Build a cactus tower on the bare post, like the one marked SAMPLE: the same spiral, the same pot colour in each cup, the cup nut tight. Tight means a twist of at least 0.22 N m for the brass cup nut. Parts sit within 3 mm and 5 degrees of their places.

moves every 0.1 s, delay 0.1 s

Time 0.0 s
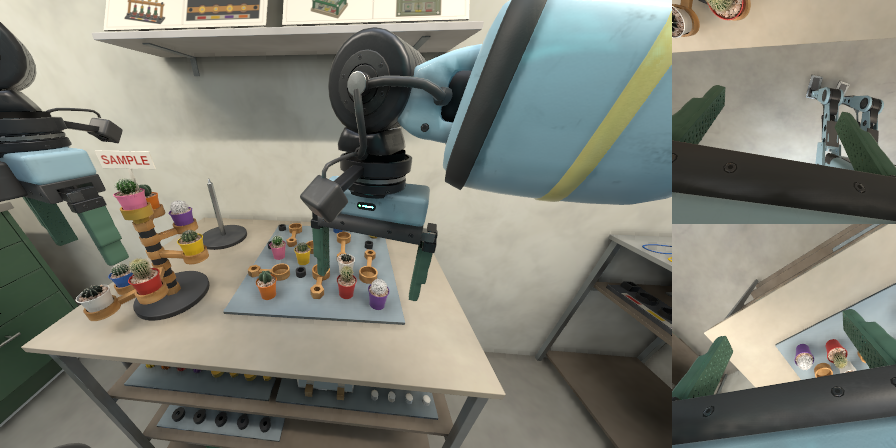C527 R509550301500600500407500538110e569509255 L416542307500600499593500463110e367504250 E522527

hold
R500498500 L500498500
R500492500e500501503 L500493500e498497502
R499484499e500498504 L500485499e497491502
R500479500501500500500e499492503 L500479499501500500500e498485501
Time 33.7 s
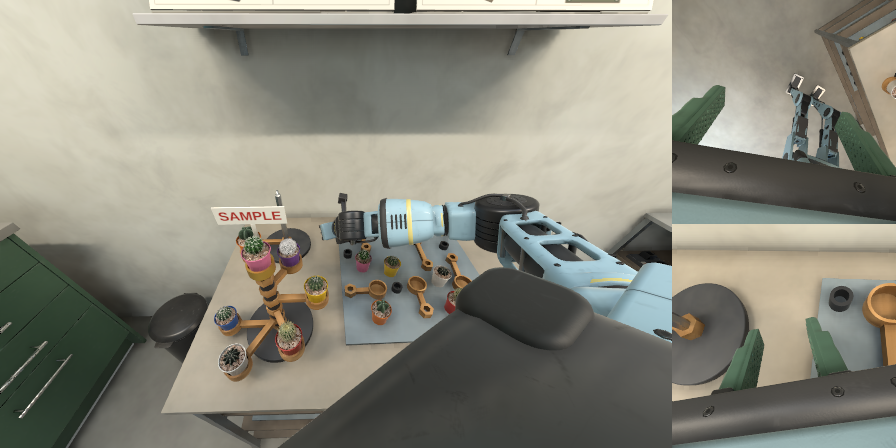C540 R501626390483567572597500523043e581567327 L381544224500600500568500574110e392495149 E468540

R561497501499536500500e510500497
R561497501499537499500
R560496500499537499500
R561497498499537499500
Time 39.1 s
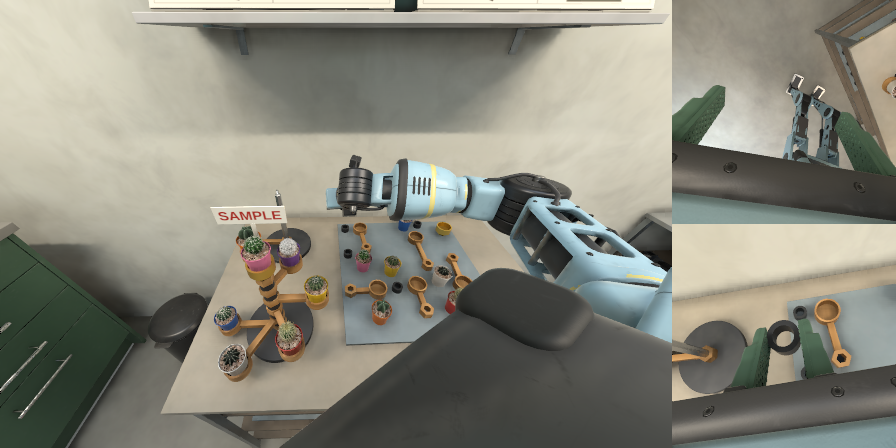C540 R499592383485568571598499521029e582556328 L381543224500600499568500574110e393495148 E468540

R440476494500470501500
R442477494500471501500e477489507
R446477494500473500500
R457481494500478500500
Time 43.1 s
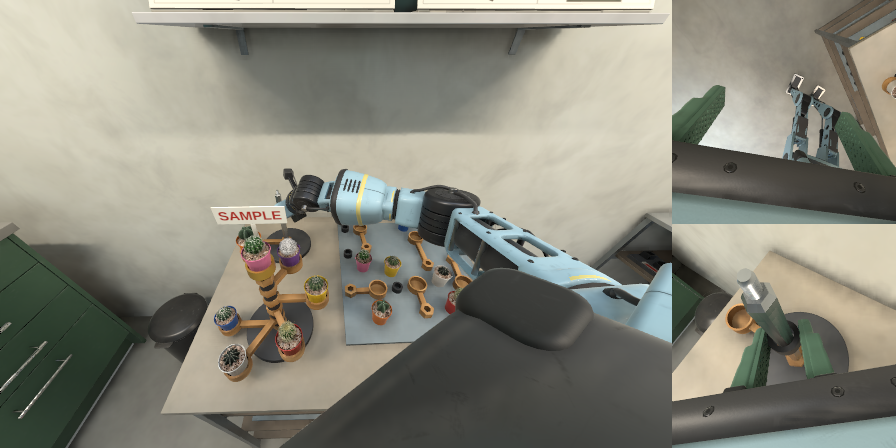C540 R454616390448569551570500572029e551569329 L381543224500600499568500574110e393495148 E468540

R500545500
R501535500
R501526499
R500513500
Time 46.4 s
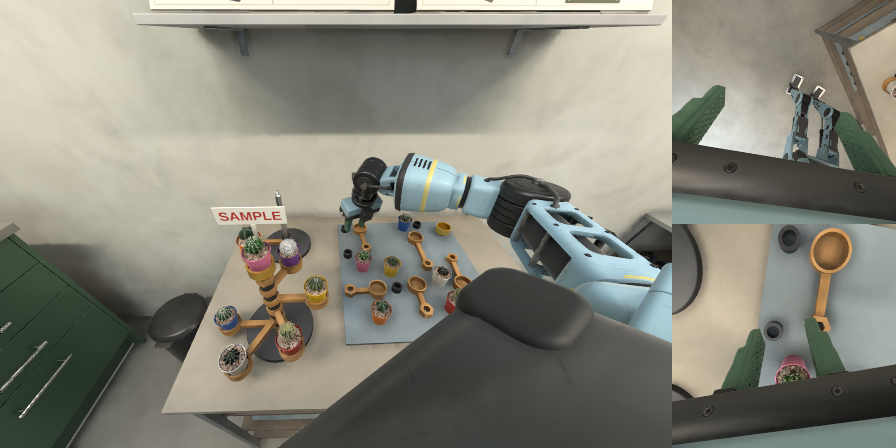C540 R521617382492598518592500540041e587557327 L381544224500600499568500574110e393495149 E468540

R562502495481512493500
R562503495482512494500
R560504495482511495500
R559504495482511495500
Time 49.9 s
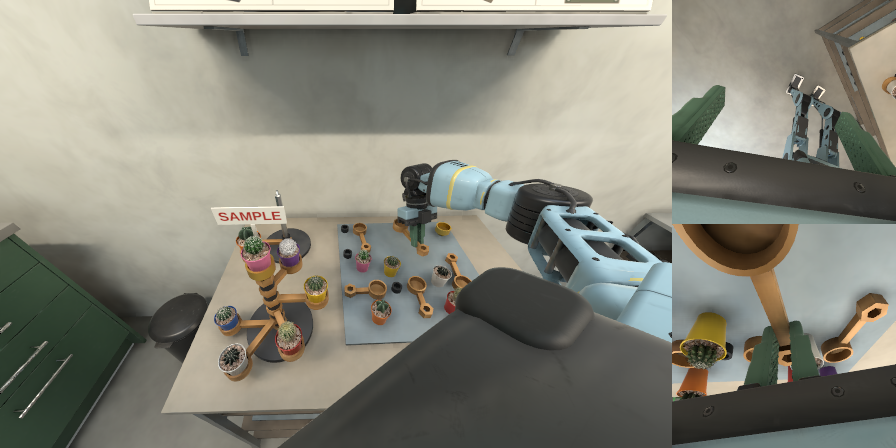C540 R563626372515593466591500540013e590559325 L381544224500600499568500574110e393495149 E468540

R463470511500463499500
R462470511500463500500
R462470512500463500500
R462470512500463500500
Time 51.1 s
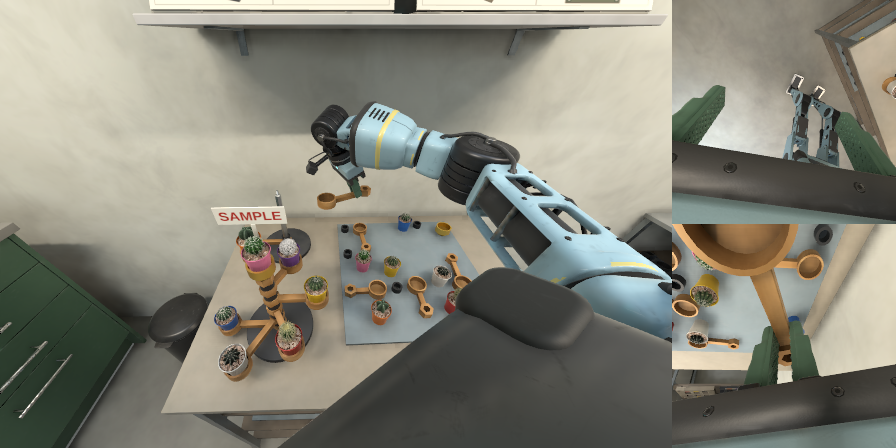C540 R513587388533593518451500587013e557541333 L381544224500600499568500574110e393495149 E468540

R477484506500480500500
R488492504500489500500
R496497501
R500500500
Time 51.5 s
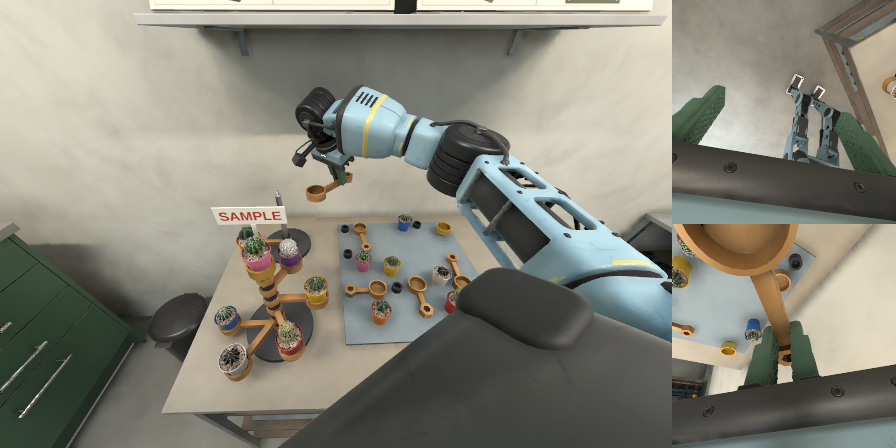C540 R503580391526593527427500568013e552538333 L381544224500600499568500574110e393495149 E468540

hold
B500500501
B500499511
B500498528
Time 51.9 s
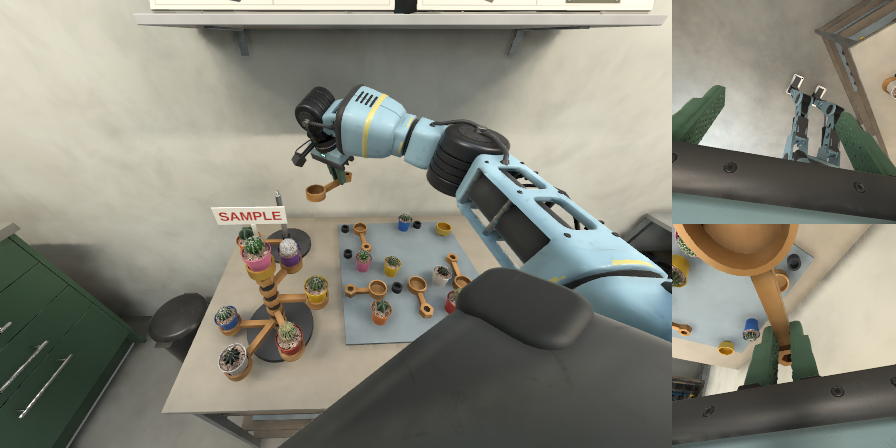C540 R503580391526593528427500568013e552538333 L381544224500600499568500574110e393495148 E468540

B500498545
B501497556
B501497560
B500497555
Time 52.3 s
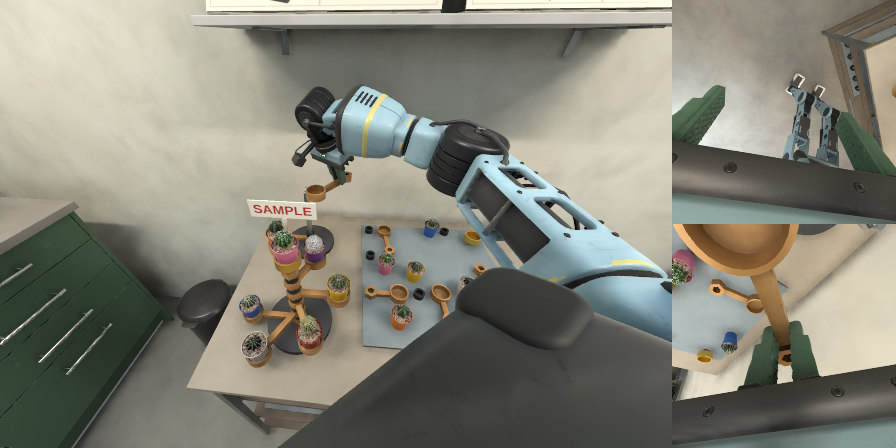C540 R503580391526593527427500568013e552538333 L381544224500600500568500574110e393495149 E468540

B500498542
B500499524
hold
hold
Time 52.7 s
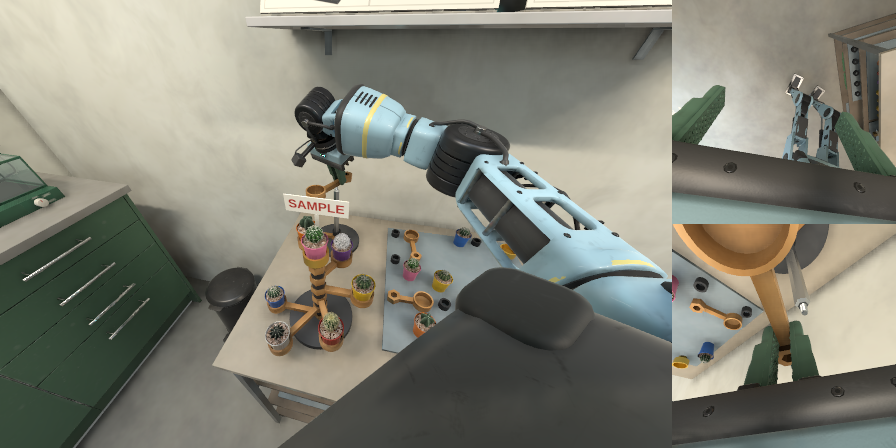C540 R503580391526593528427500568013e552538333 L381544224500600500568500574110e393495149 E468540

hold
hold
hold
hold
R492501501
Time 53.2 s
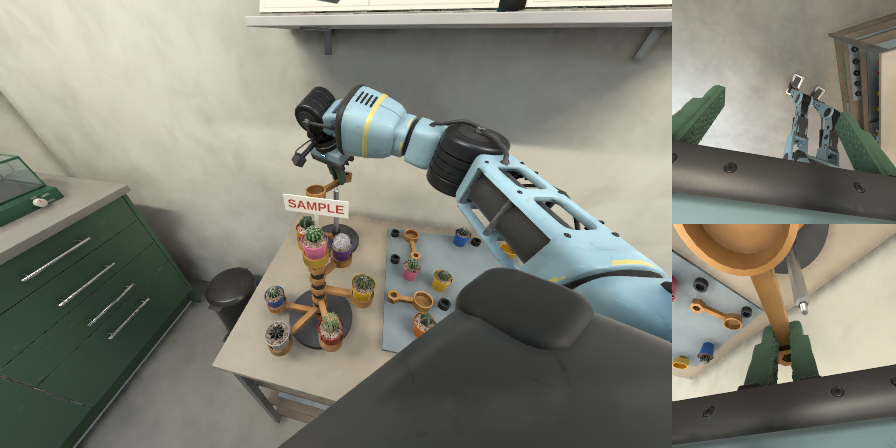C540 R503580391526593528427500568013e552538333 L381544224500600499568500574110e393495149 E468540

R484503501
R482504501
R486504501
R492505501
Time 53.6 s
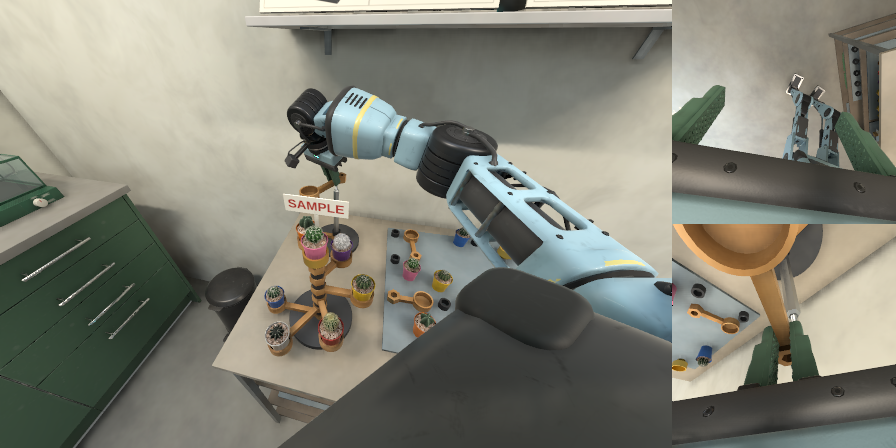C540 R497581391526593527427500568013e545538332 L381544224500600499568500574110e393495149 E468540

R496507501
R499510501
R500511500
R500511500
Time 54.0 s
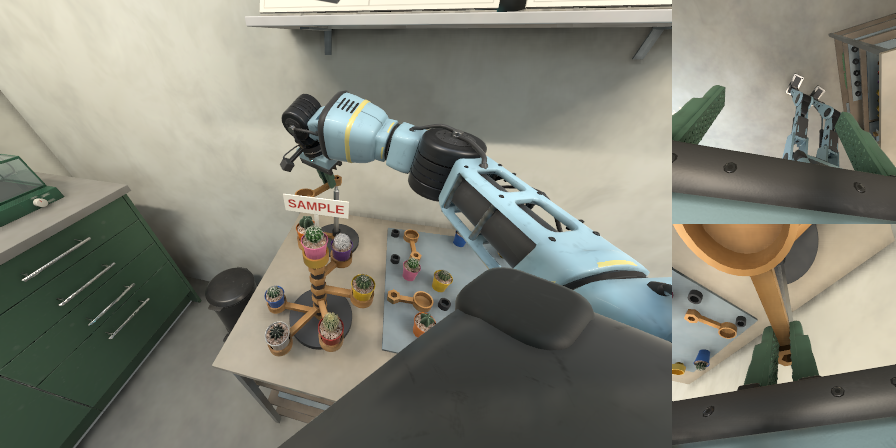C540 R495584392526593528427500568013e543539332 L381544224500600499568500574110e392495149 E468540

R500509500
R500508500
R500508500
R500509500
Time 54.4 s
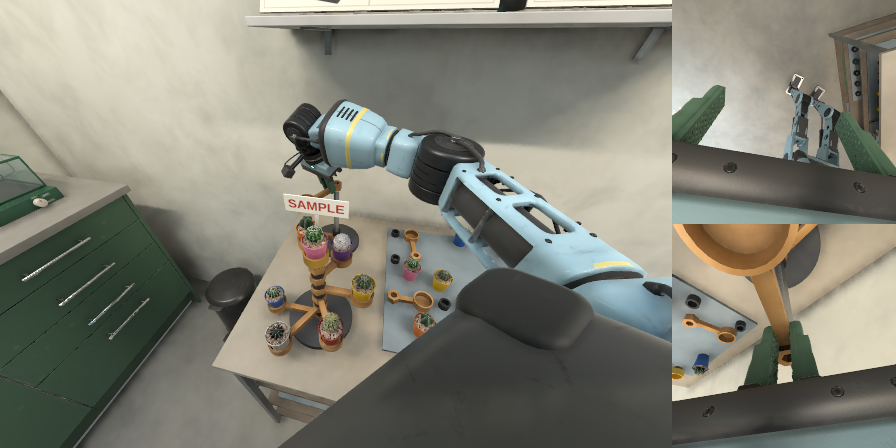C540 R495589391526593528427500568013e544542332 L381544224500600499568500574110e393495149 E468540

R500508500
hold
hold
hold
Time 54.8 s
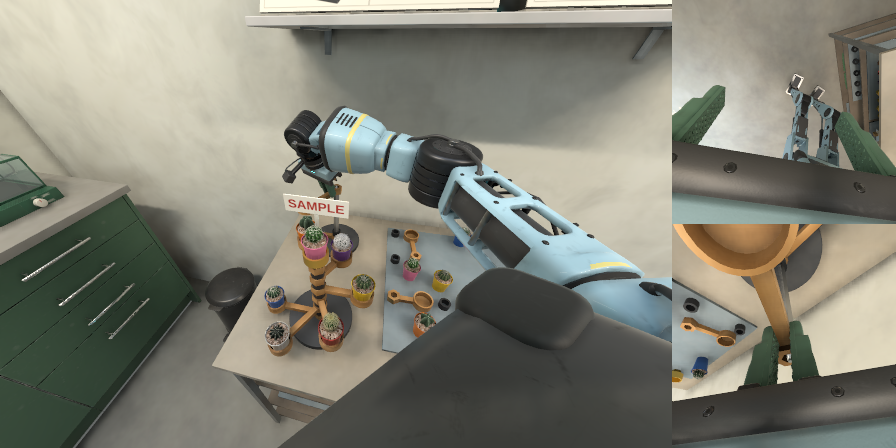C540 R495591392526593528427500568013e544543332 L381544224500600499568500574110e393495148 E468540

hold
R500512500
R499525500
R500538500
R499543499
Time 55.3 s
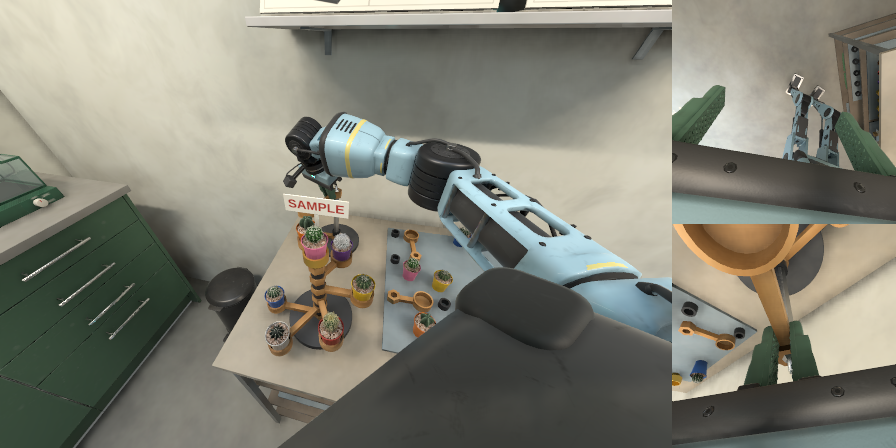C540 R495598392526593528427500568013e544547332 L381544224500600499568500574110e392495149 E468540

R500547499
R499547500
R499545500
R499542499
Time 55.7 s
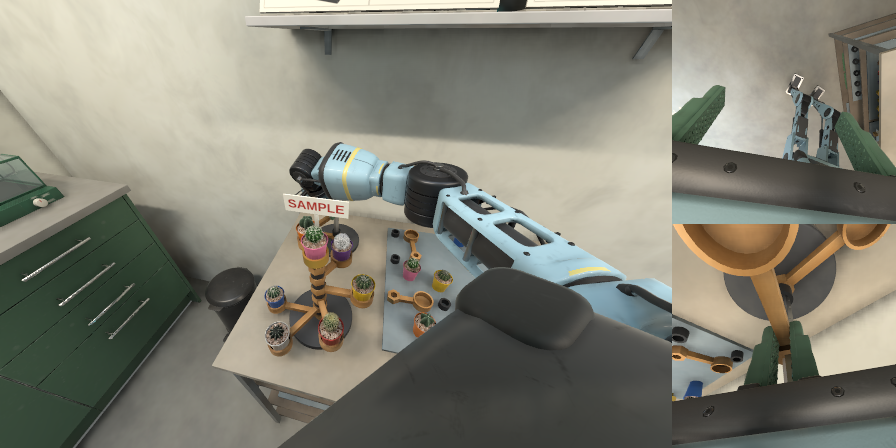C540 R495618392526593527427500568013e542557331 L381544224500600499568500574110e392495149 E468540

R499533499
R499524499
R499511499
hold
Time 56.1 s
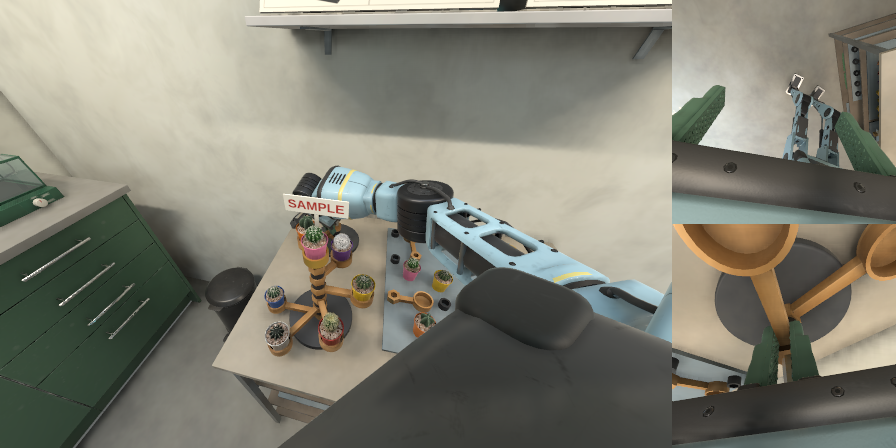C540 R495631391526592528427500568013e540562329 L381544224500600499568500574110e392495148 E468540

R499500500
hold
hold
R499499499500500501525
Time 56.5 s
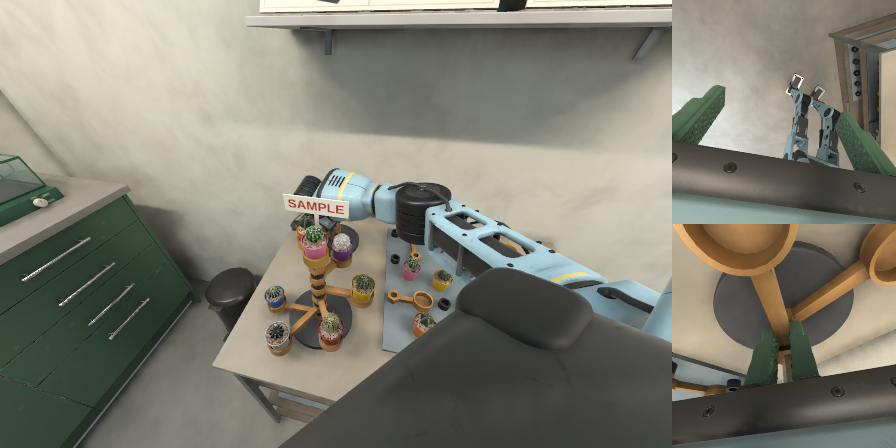C540 R495631392526592528427500568013e539562329 L381544224500600499568500574110e392495149 E468540

hold
hold
hold
hold
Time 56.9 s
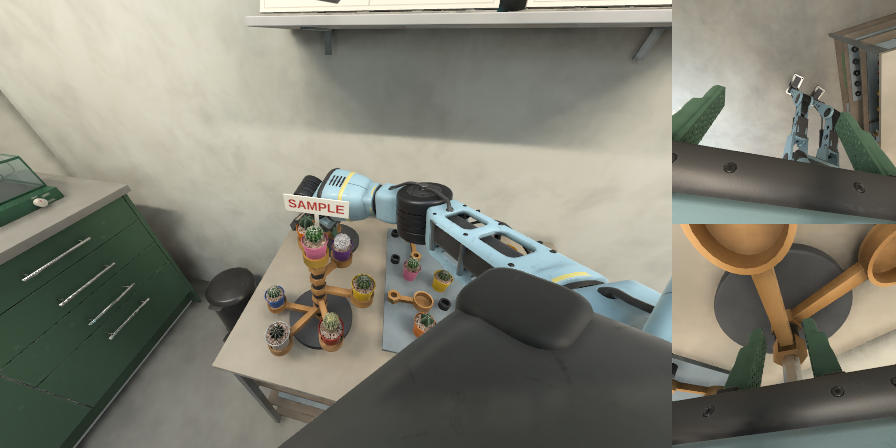C540 R495631391525593528427500568038e540562330 L381544224500600499568500574110e393495149 E468540

hold
hold
R498487497
R497474493499500500500
R502467486497503502500
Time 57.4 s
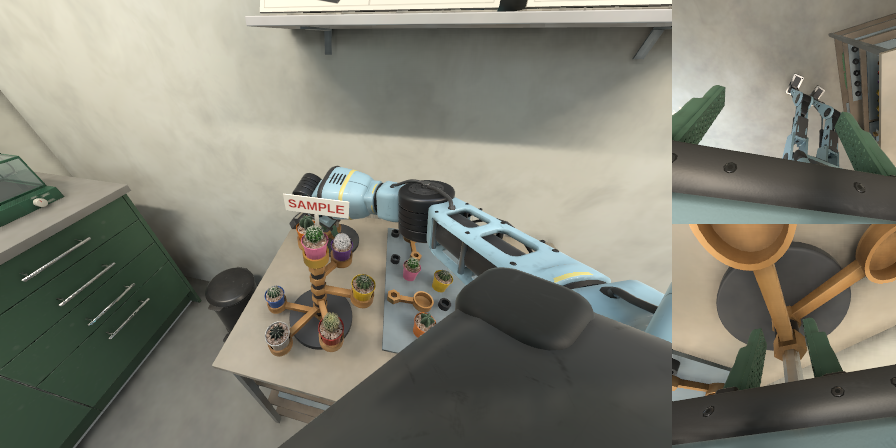C540 R494626390525593527427500568038e542559330 L381544224500600499568500574110e393495148 E468540

R513470479495508504500
R529483471492513509500
R543496465489517512503
R551503462489520514500
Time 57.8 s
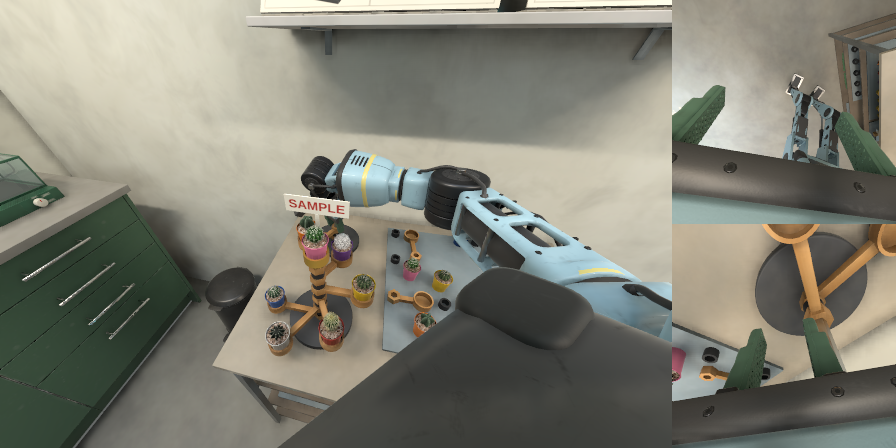C540 R503618380519597517437499577038e554556332 L381544224500600500568500574110e393495149 E468540

R550503462490521516500
R550503462490520517500
R549502463491520517500
R548502464493520517500
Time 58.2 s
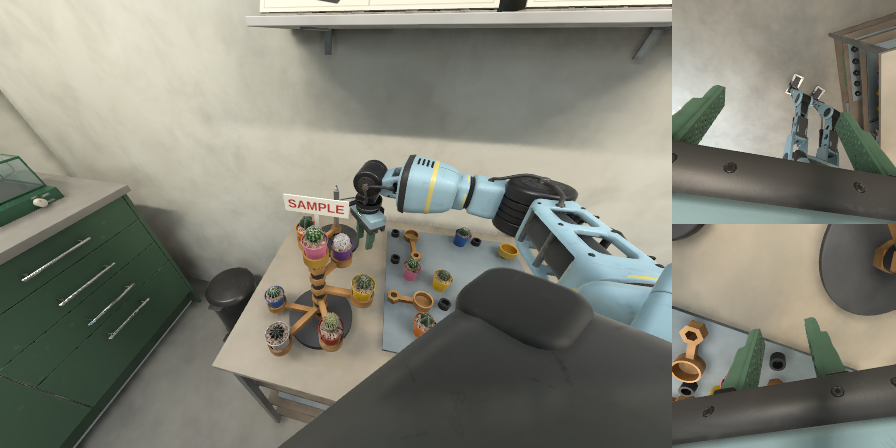C540 R524619364498600500462499592041e586557327 L381544224500600500568500574110e392495148 E468540

R548502464494520518500
R549501464495521519500
R549500465497521519503
R549500466499520519500
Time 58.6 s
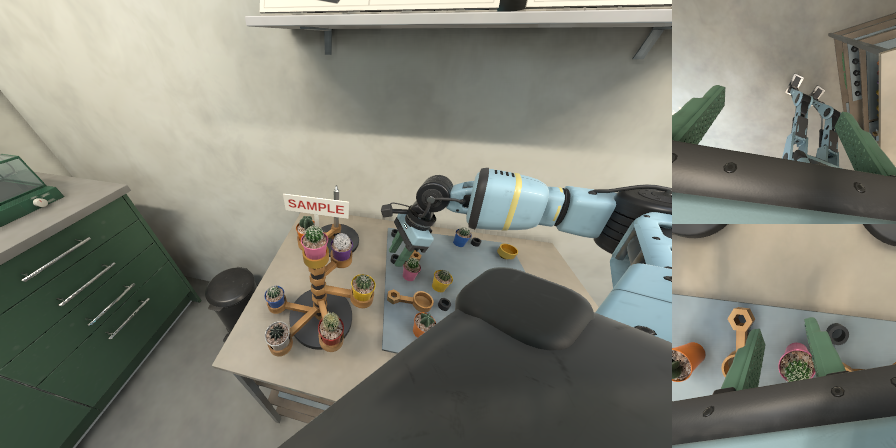C540 R544619349472596498491499600041e616552308 L381544224500600500568500574110e392495148 E468540

R549500467500520519500e539464435
R549500469501520519500e531468432
R549499470503520519500e523477431
R549499470504519517500e518490427
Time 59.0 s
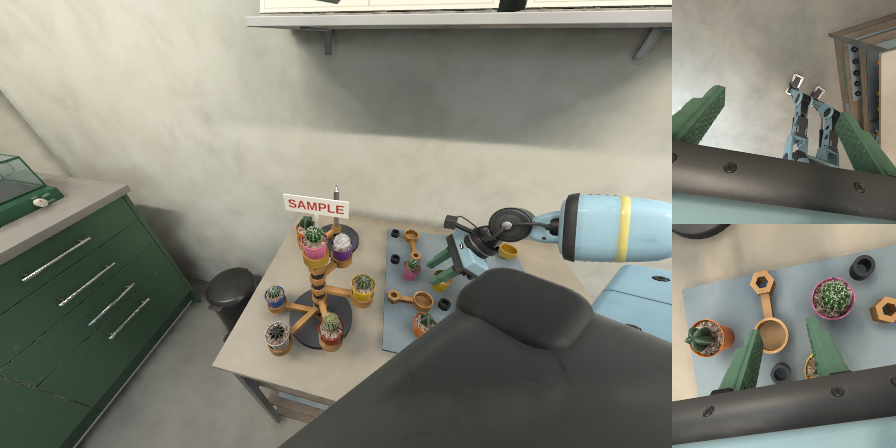C540 R565619335448584511521500598044e634537280 L381544224500600499568500574110e393495148 E468540

R546498473505518516500e514506423
R538500477505515513500
R527500484504511509500
R514500492502505505500
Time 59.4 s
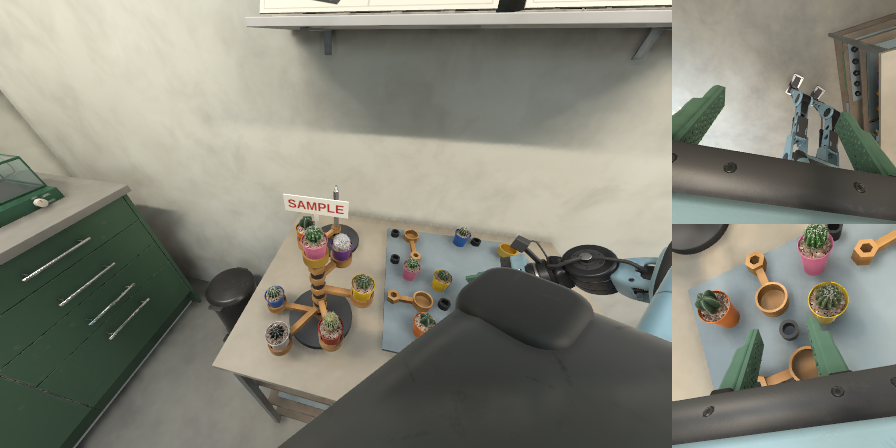C540 R584619324436569533546499589044e640539245 L381544224500600500568500574110e392495149 E468540

hold
R500501500
hold
hold
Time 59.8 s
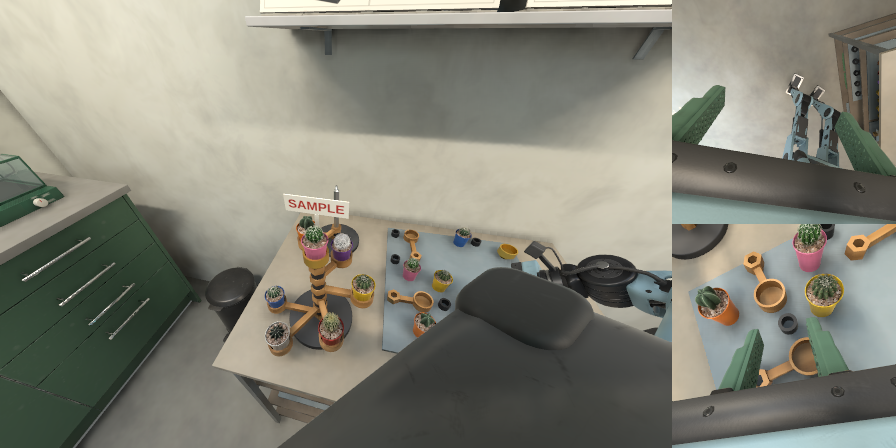C540 R585619323435568534546500589044e640540243 L381544224500600499568500574110e393495148 E468540

hold
R495509503
R488518506
R483526509
R481531509
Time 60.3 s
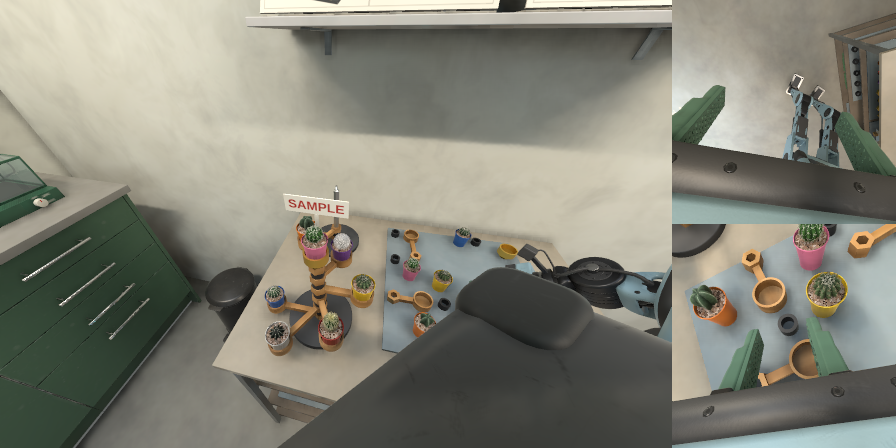C540 R581624325435568534546500589044e640543249 L381544224500600499568500574110e393495149 E468540

R482532509500501500500
R485531507
R491527504
R496521502
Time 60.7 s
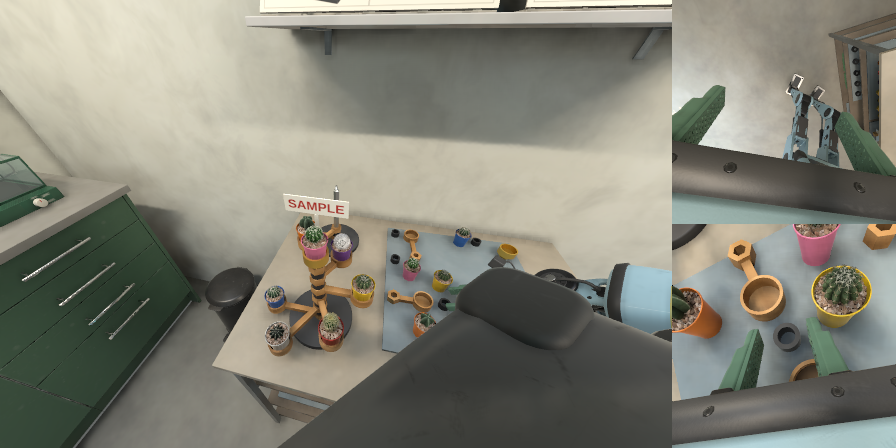C540 R575636328435568534547500588044e640549258 L381544224500600499568500574110e393495149 E468540

R500512501
R500504500
hold
R500500499500500499473
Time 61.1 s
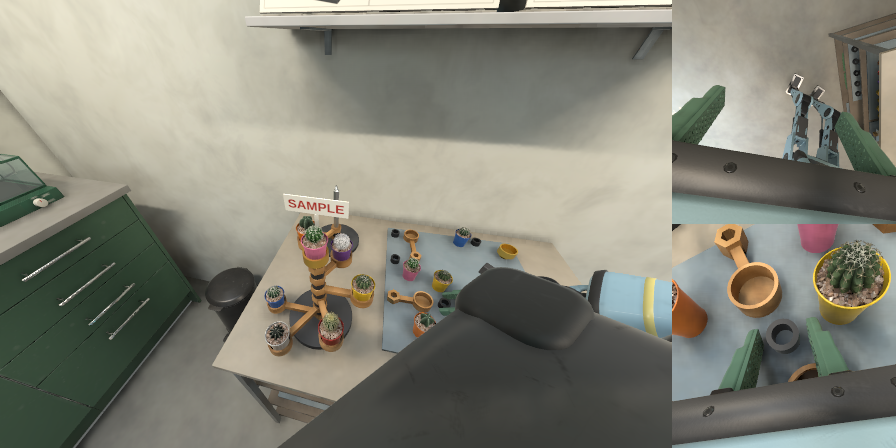C540 R574642329435568534547500588044e639553261 L381544224500600499568500574110e392495149 E468540

R500500500
hold
hold
hold
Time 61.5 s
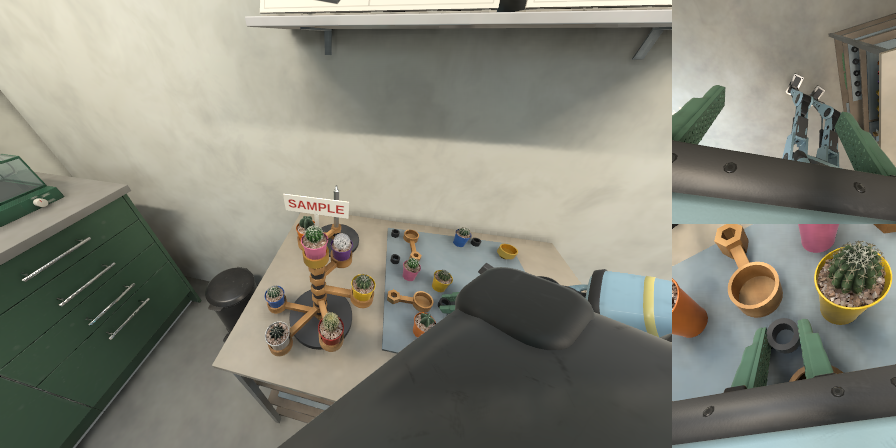C540 R574642329436568534547500588028e639552261 L381544224500600499568500574110e392495149 E468540

hold
R498487500
R493474501500499501500
R478469505499496500500
R462469510500493500500
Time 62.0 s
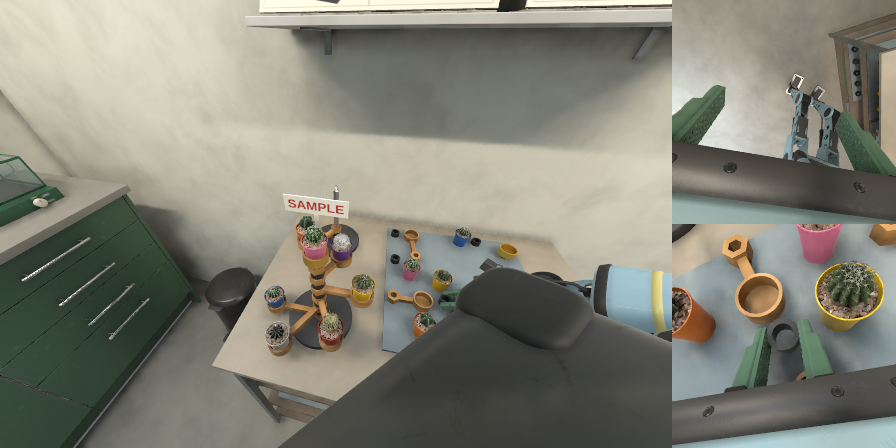C540 R572635329435568534546500589028e639545264 L381544224500600499568500574110e392495149 E468540

R453470516500493500500
R454470522500493501500e488489539
R457470528500494501500e488498535
R463468534500495500500
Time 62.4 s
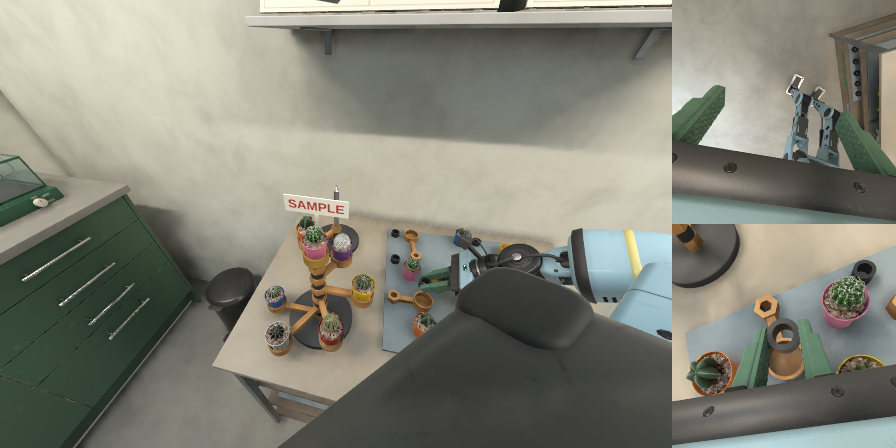C540 R553622337432568526536500593028e635540280 L381544224500600499568500574110e393495148 E468540

R467468537500497500500
R470469540500497500500
R472469542
R472469543501498501500
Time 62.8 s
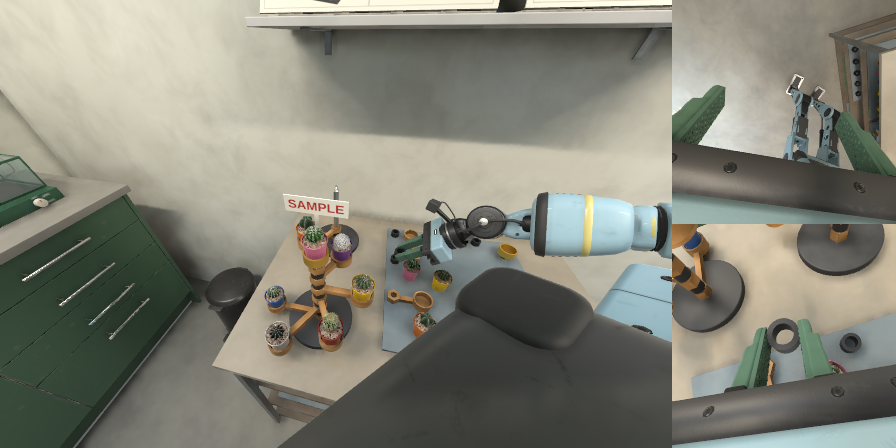C540 R540610351431569523532500595028e630543290 L381544224500600499568500574110e393495149 E468540

R472469543501498500500
R473469542500497500500
R473468543
R473469542501498500500
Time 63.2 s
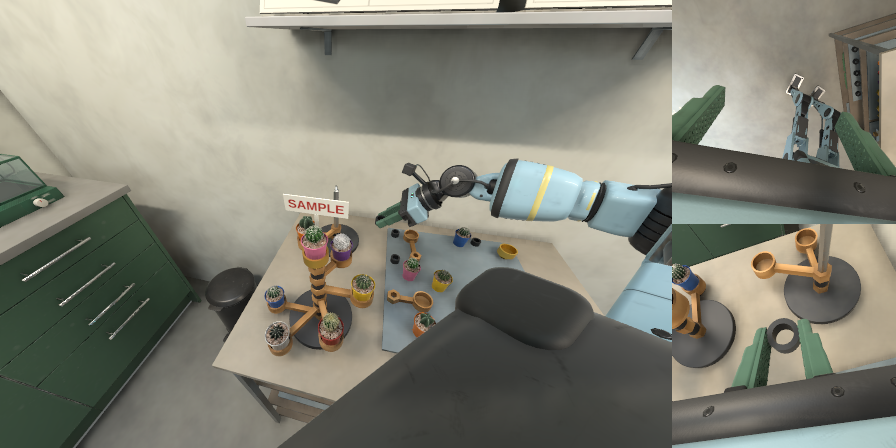C540 R528597370430568520528500596028e620548304 L381544224500600499568500574110e392495149 E468540

R474470541501498500500e464503532
R475472539500498500500e462498530
R479477531500498500500
R485484522
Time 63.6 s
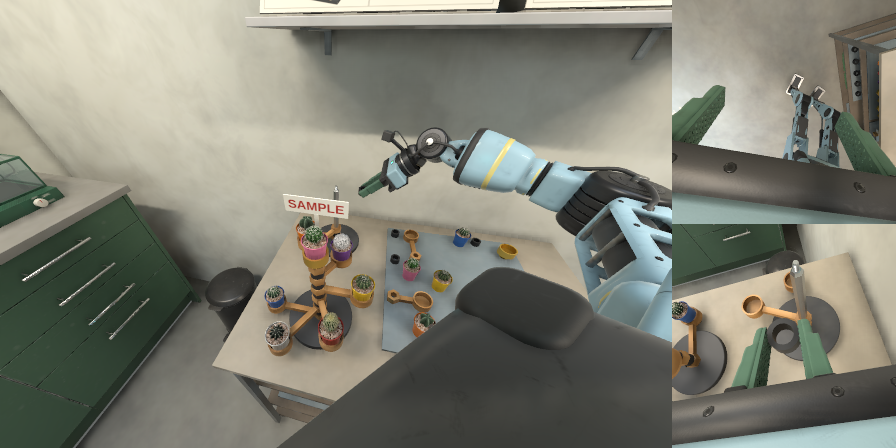C540 R516583389429568517524501597028e601550320 L381544224500600499568500574110e392495149 E468540

R493491511
hold
R500500500
hold
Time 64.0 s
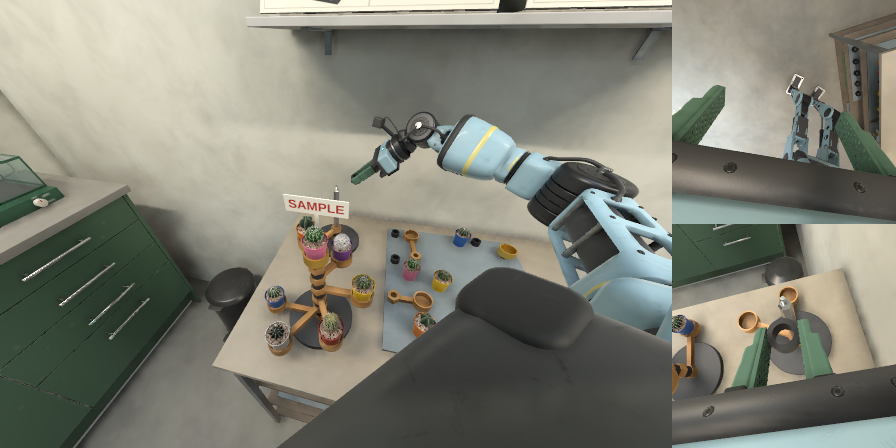C540 R513579393429568517524500597028e598549322 L381544224500600499568500574110e392495149 E468540

R498501501
R489502503
R480502505
R476503506
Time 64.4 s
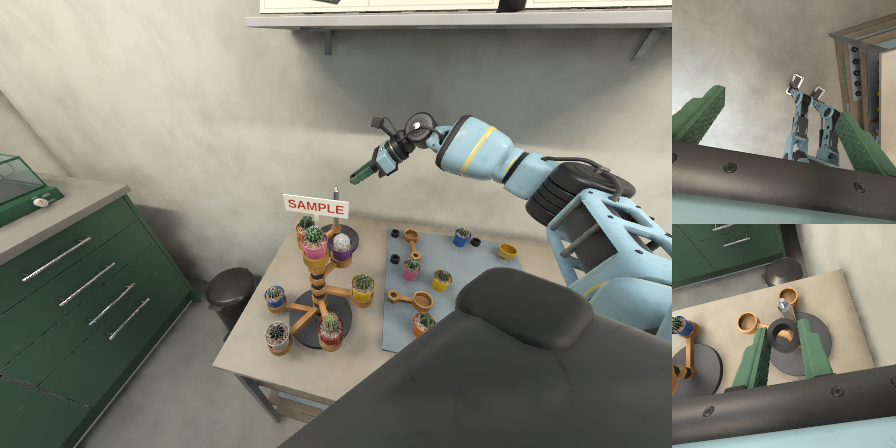C540 R510580394429568517524500597028e594550324 L381544224500600499568500574110e392495149 E468540

R478503506
R481503505
R485503504
R490505503
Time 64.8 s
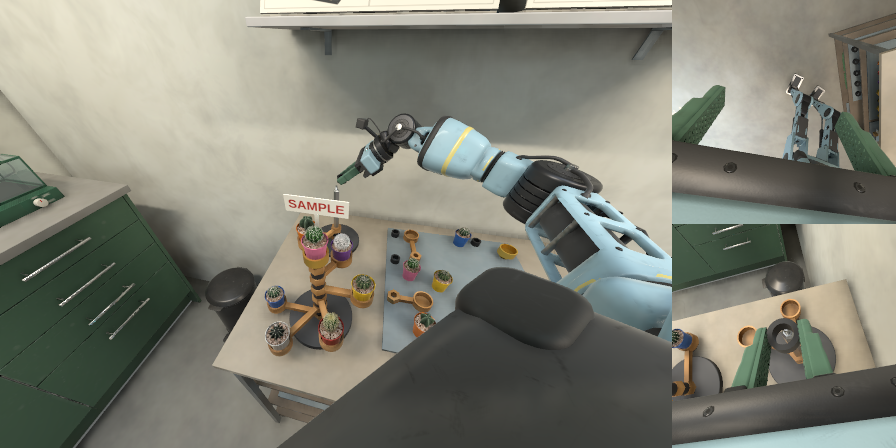C540 R501581396429568517524500597028e587551327 L381544224500600499568500574110e392495149 E468540

R495507502
R498510501
R499511500
R500511500
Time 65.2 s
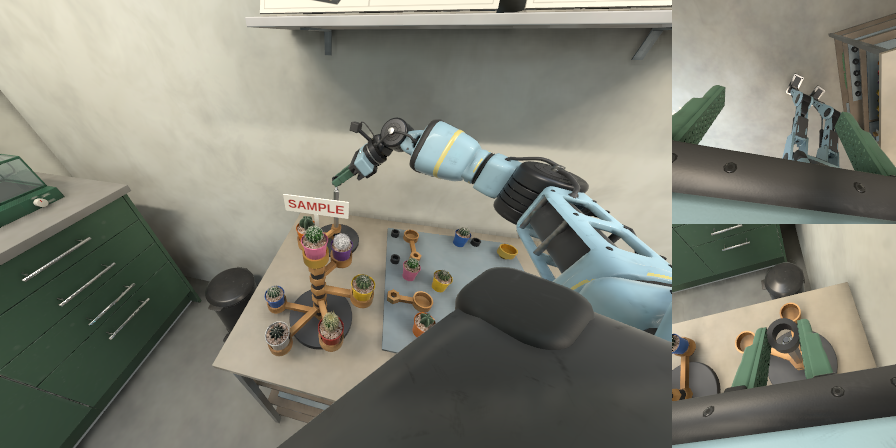C540 R499585397429568517524500597028e586552328 L381544224500600499568500574110e392495149 E468540

R500510500
R500510500
R500510500
R500511500
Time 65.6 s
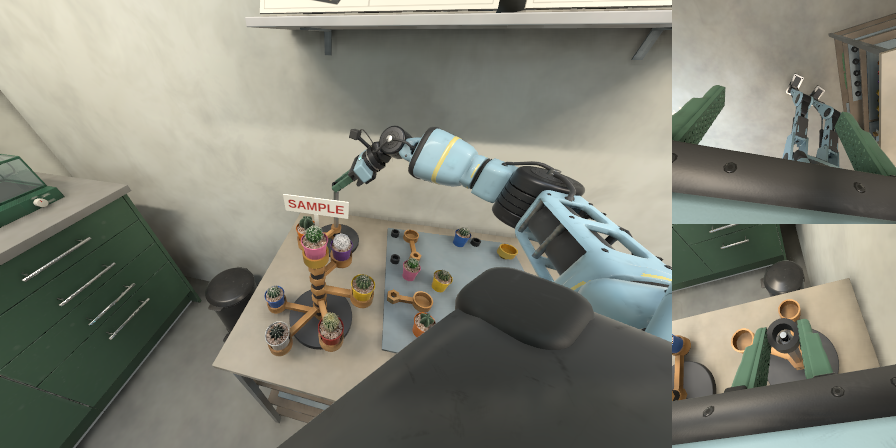C540 R499589397429568517524500597028e586554327 L381544224500600499568500574110e392495149 E468540

R500513500
R500521500
R500530500
R500541500
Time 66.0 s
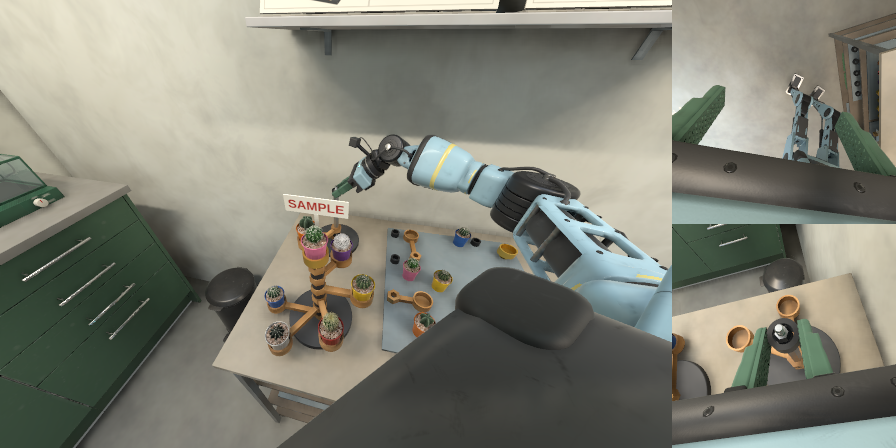C540 R499595397429568517524500597028e586556327 L381544224500600499568500574110e392495149 E468540

R500547500
R500550500
R500546500
R500538500e492514499
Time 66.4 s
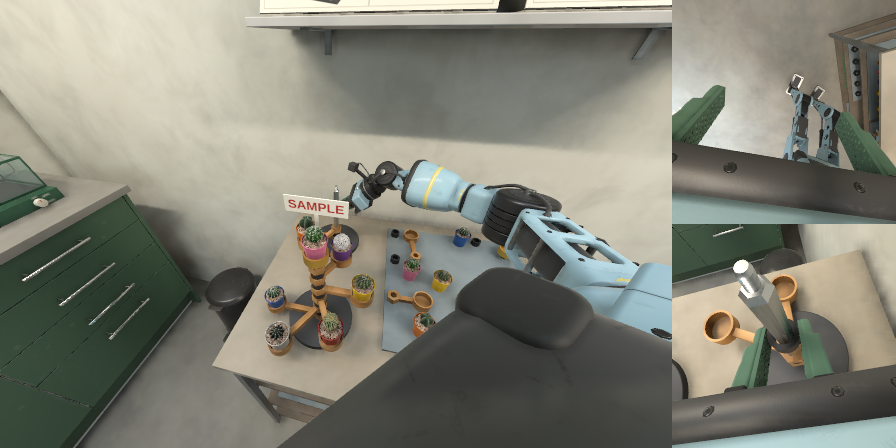C540 R499617397429568517523500597028e582567326 L381544224500600499568500574110e392495149 E468540

R500527500
R501513500
R500504500
hold
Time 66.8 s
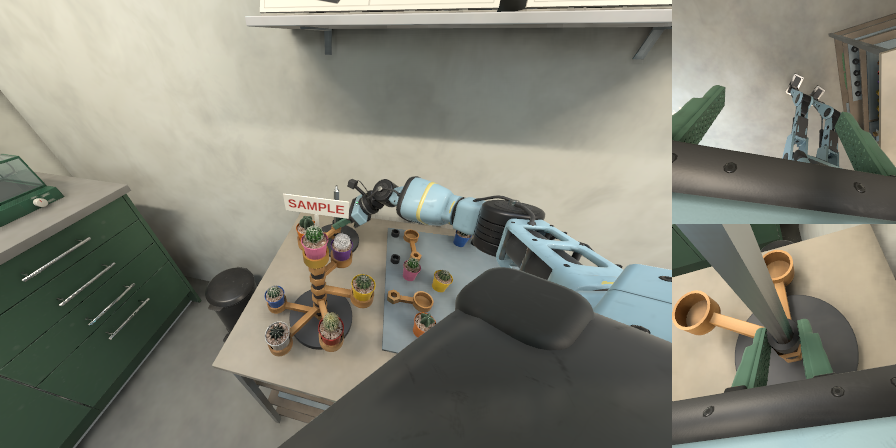C540 R499626397429568517524500597028e581569326 L381544224500600499568500574110e393495148 E468540

hold
R500500500500500500513
hold
hold
